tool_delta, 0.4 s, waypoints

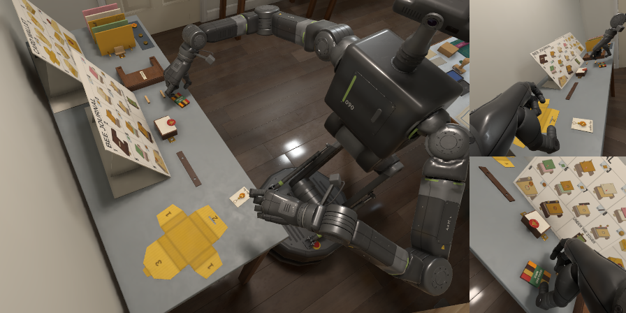R -139 888 851, 2 100 1, -68 2 -73, 30, tips 16 16 107, 16 78 108, 6 43 74, -10 40 66, -22 39 60. L 149 765 349, -25 88 39, 92 35 -20, 30, tips 16 -16 107, 16 -78 108, 6 -43 74, -10 -40 66, -21 -39 60. Base. Camera 1738, 7 84 54, 100 -9 0

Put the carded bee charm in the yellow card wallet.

R500500500t500500500i500500500m500500500r500500500l500500500 L519487581469485538501t500500500i500500500m500500501r500500500l500500500 B500500500
